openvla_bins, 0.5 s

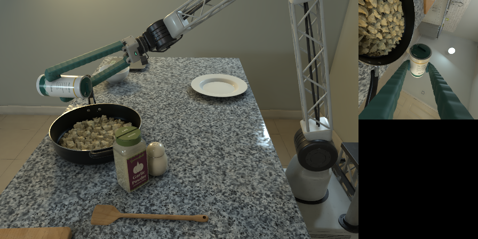R -415 -119 1032, -85 48 -21, -16 -62 -77, 75. Camera 608, 0 -86 -51

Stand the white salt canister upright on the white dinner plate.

133 134 133 85 162 107 81
